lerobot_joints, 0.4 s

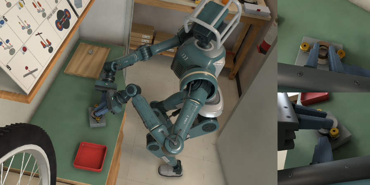R joints 66 -15 -58 55 -102 53 -36, 502 287 39, 5 86 -51, 100 -6 1, 0. L joints 40 63 -35 125 -148 84 61, 515 340 52, 76 22 -62, 28 -96 0, 21. Torso joints 277. Base. Camera 361 1105 1009, -2 -70 -72, -99 -8 11
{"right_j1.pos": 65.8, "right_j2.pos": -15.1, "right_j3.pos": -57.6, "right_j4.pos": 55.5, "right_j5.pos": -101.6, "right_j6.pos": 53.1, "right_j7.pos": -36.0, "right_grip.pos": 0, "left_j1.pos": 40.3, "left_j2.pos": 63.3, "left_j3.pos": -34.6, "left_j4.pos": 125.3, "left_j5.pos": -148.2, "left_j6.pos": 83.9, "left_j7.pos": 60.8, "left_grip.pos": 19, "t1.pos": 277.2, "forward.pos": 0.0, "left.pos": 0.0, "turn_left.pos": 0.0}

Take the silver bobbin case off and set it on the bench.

{"right_j1.pos": 65.8, "right_j2.pos": -15.4, "right_j3.pos": -58.0, "right_j4.pos": 54.4, "right_j5.pos": -101.7, "right_j6.pos": 53.6, "right_j7.pos": -36.2, "right_grip.pos": 0, "left_j1.pos": 42.7, "left_j2.pos": 62.6, "left_j3.pos": -34.0, "left_j4.pos": 125.1, "left_j5.pos": -146.5, "left_j6.pos": 85.9, "left_j7.pos": 59.5, "left_grip.pos": 0, "t1.pos": 276.8, "forward.pos": 0.0, "left.pos": -0.1, "turn_left.pos": 0.0}
